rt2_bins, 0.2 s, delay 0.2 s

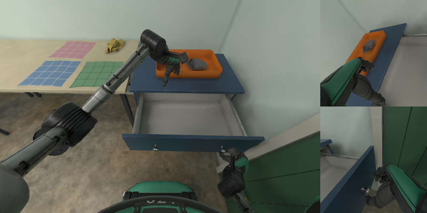R 305 -330 692, 66 1 -75, 1 -100 0, 53, tips 15 13 124, 21 81 125, 4 80 125, -13 81 122, -28 83 109. L 586 -51 923, 0 0 -100, -81 59 0, 92, tips 15 6 125, 21 -100 126, 4 -100 126, -13 -101 121, -28 -99 105. Base. Head 0 45. Camera 135 0 1284, 61 0 -79, 0 -100 0

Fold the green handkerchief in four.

0 133 131 147 126 139 148 142 128 130 128 128 127 128 128 127 128 128 128 128 128 128 128 128 128 128 128 128 128 12 128 128 128 128 128 128 128 128 128 128 128 128 128 128 128 128 128 128 128 128
